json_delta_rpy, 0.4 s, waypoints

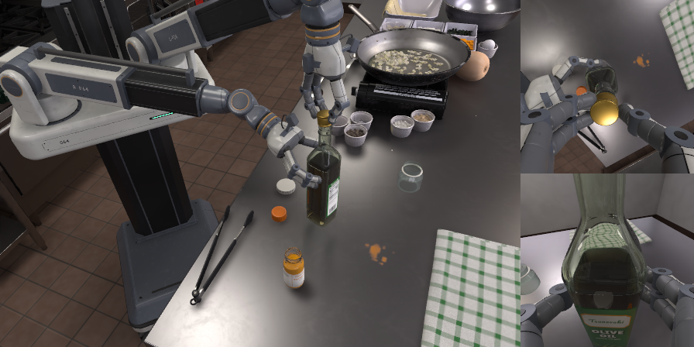R 610 406 1056, 81 45 -38, 49 -87 0, 55, tips 0 -36 145, 12 37 146, -12 36 146. L 611 407 1211, 9 3 -100, 98 19 10, 22, tips 0 19 144, 12 -20 146, -12 -21 146. Camera 1187 80 1664, -70 22 -68, 36 93 -7

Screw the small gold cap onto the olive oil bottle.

{"right": {"position": {"x": -0.2, "y": -0.4, "z": 0.3}, "grip": 0.32, "thumb": {"thumb_x": 0.0, "thumb_y": 31.6, "thumb_z": -9.9}, "index": {"index_x": 0.0, "index_y": -25.0, "index_z": -6.0}, "middle": {"middle_x": 0.0, "middle_y": -25.0, "middle_z": -6.0}}, "left": {"position": {"x": 3.3, "y": 1.1, "z": -2.5}, "grip": 0.06, "thumb": {"thumb_x": 0.0, "thumb_y": -25.5, "thumb_z": -11.9}, "index": {"index_x": 0.0, "index_y": 19.9, "index_z": -8.1}, "middle": {"middle_x": 0.0, "middle_y": 22.0, "middle_z": -8.1}}}
